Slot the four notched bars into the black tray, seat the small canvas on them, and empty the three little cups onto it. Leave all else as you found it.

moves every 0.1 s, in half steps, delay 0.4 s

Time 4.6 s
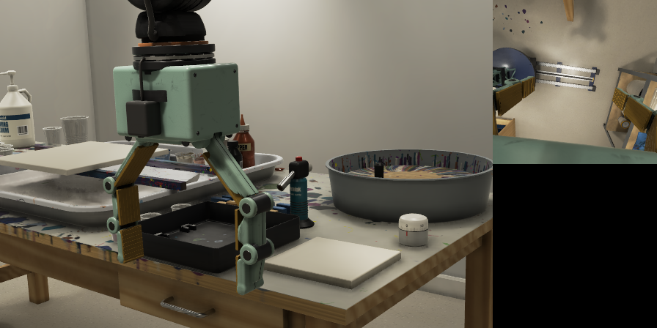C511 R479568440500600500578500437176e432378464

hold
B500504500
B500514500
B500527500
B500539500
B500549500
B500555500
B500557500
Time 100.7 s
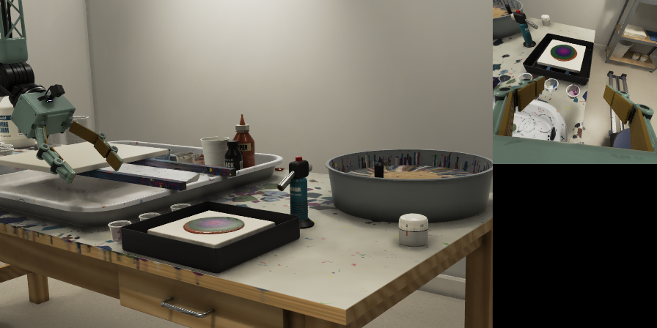C511 R405572647566563458446501416150e343403666

R500500500
hold
hold
hold
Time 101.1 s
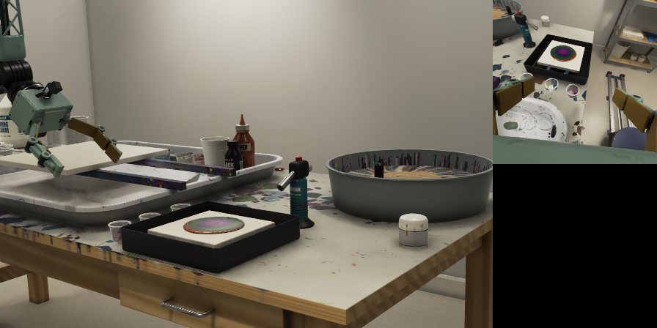C511 R404571647566562457445500416176e342402666

hold
hold
hold
hold
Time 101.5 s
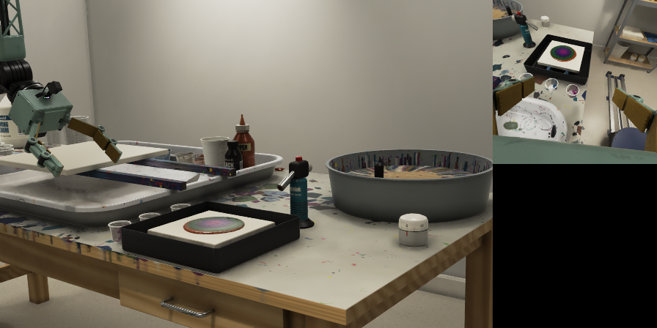C511 R404571647566562457445500416176e342402666

hold
hold
hold
hold
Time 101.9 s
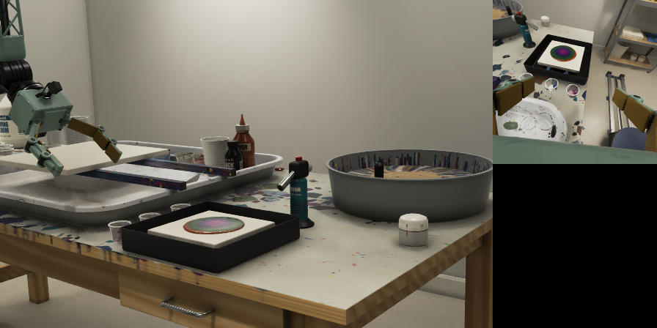C511 R404571647566562457445500416176e342402666

hold
hold
hold
hold
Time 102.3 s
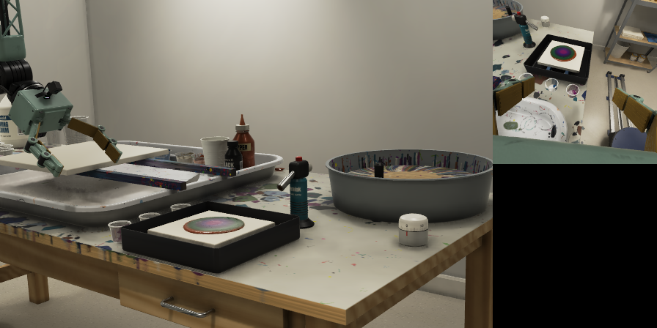C511 R404571647566562457445500416176e342402666

done
